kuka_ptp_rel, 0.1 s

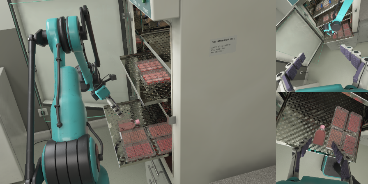R joints 7 56 140 -28 90 77, 617 -366 106, -6 -46 -88, -99 -9 11, 72. L joints 15 6 109 58 82 73, 556 99 500, 36 -78 -52, -92 -22 -31, 116. Torso joints 384. Camera -443 -240 815, 85 -18 -50, -25 -97 -7

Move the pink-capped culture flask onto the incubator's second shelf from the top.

R: PTP_REL {A1 0.13, A2 0.37, A3 0.17, A4 0.40, A5 -0.16, A6 1.07}
